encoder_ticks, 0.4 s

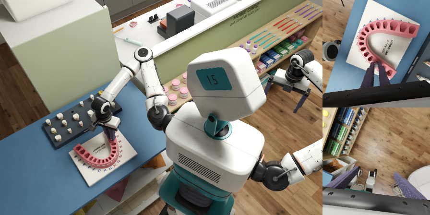R joints 131 35 -103 98 -56 97 -119, 412 -155 293, 0 0 -100, 0 -100 0, 128. L joints 106 42 82 137 84 79 14, -36 490 84, 0 0 -100, -21 98 0, 14. Torso joints 388. Base. Camera -471 -140 1235, 50 35 -79, 54 -84 -4
3539,2450,874,3158,1413,3154,688,128,3254,2521,2982,3602,3001,2950,2206,14,388,0,0,2048

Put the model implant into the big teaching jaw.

3540,2449,875,3158,1413,3155,689,128,3288,2519,2975,3603,2997,2921,1641,0,388,0,0,2048
